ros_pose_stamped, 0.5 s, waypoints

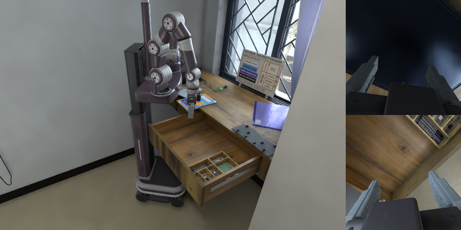R 255 -275 1066, 1 0 -100, 0 -100 0, 94. L 92 619 946, 0 -1 -100, 66 75 0, 94. Base. Camera 328 -1311 1696, -15 83 -54, 99 17 -1
right_pose: {position: {x: 0.2550, y: -0.2752, z: 1.0657}, orientation: {x: 1.000, y: 0.000, z: 0.004, w: 0.002}}
right_gripper: {position: 0.0940}
left_pose: {position: {x: 0.0923, y: 0.6193, z: 0.9460}, orientation: {x: 0.353, y: 0.936, z: -0.003, w: 0.002}}
left_gripper: {position: 0.0939}
base: {forward: 0.0000, left: 0.0000, turn_left: 0.000}

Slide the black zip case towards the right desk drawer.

right_pose: {position: {x: 0.2548, y: -0.2757, z: 1.0655}, orientation: {x: 1.000, y: 0.000, z: 0.004, w: 0.002}}
left_pose: {position: {x: 0.0921, y: 0.6190, z: 0.9206}, orientation: {x: 0.349, y: 0.937, z: -0.003, w: 0.002}}
left_gripper: {position: 0.0940}
